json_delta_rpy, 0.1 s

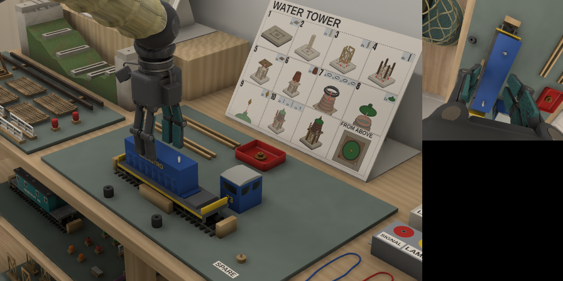R 685 133 120, -1 0 -100, 90 44 0, 56. Camera 393 -1005 734, 29 84 -46, 94 -33 -1

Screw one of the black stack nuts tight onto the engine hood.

{"arm": {"position": {"x": -4.8, "y": 1.5, "z": 5.5}, "rotation": {"roll": 0.1, "pitch": 0.0, "yaw": 10.8}}}
